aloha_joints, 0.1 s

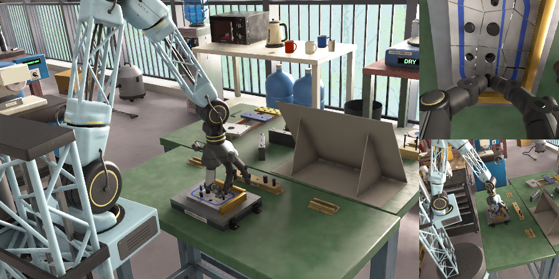R joints -1 16 -20 139 15 24 -24, 469 -123 82, 5 0 -100, 99 -14 5, 1, tips 0 -14 175, 30 96 176, 0 10 178, -30 94 176. Torso joints 492. Camera -524 -843 767, 74 56 -38, 57 -82 -9
[-0.020, 0.277, -0.352, 2.422, 0.268, 0.421, -0.423, 0.01, 0.000, -0.014, 0.175, 0.030, 0.096, 0.176, 0.000, 0.010, 0.178, -0.030, 0.094, 0.176, 0.492]

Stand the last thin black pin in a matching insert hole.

[-0.010, 0.290, -0.340, 2.426, 0.282, 0.403, -0.435, 0.00, 0.000, -0.001, 0.170, 0.030, 0.096, 0.176, 0.000, -0.011, 0.167, -0.030, 0.094, 0.176, 0.492]
